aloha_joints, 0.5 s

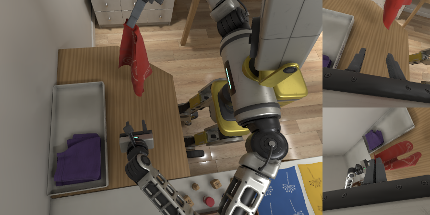R joints 124 50 -75 109 -73 83 -97, 414 -125 1310, 51 41 -76, -12 -84 -53, 3. L joints 71 57 -76 109 114 -53 -47, 428 92 1018, 5 -76 -64, -100 -6 0, 50. Torso joints 448. Base. Camera 397 251 1688, -11 -31 -94, -99 8 8
[1.246, 0.996, -1.334, 1.906, 1.988, -0.916, -0.827, 0.45, 2.163, 0.880, -1.310, 1.907, -1.270, 1.455, -1.688, 0.02, 0.448, 0.000, 0.000, 0.000]

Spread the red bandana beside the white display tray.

[1.246, 0.996, -1.333, 1.906, 1.988, -0.916, -0.827, 0.45, 2.107, 0.886, -1.264, 1.865, -1.216, 1.458, -1.972, 0.00, 0.448, 0.000, 0.000, 0.000]
